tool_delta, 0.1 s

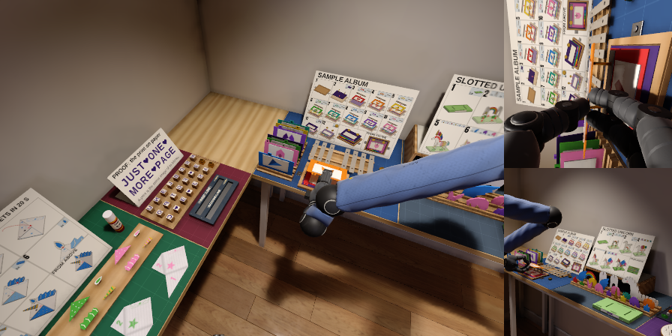R 276 721 580, 38 27 88, -10 96 -26, 0, tips 0 -9 176, 15 9 177, -15 9 178. Base. Camera 1588, 0 75 66, 100 0 0

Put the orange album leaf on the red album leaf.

R500506502500500500500t500523487i500481490m500480490 B500500500
